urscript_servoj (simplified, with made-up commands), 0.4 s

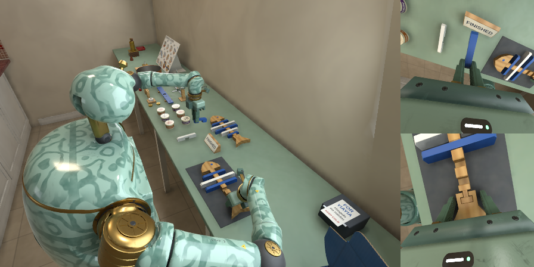R joints 74 25 -91 89 -112 64 -49, 469 -8 23, -2 47 -88, 100 1 -1, 58. L joints 112 65 -108 92 -117 106 1, 481 417 193, -1 1 -100, 15 -99 -1, 13. Torso joints 360. Base. Camera 97 -550 829, 32 76 -57, 91 -41 -3
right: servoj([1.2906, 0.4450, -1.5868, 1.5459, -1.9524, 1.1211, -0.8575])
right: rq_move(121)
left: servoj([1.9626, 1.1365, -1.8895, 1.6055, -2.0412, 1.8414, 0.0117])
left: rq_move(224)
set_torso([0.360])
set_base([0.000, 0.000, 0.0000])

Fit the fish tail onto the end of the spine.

right: servoj([1.4474, 0.5157, -1.5942, 1.6938, -1.9521, 1.2773, -0.8012])
left: servoj([1.8914, 1.0993, -1.8370, 1.7883, -2.0702, 1.7534, 0.2620])
left: rq_move(254)
set_base([0.000, 0.000, 0.0002])
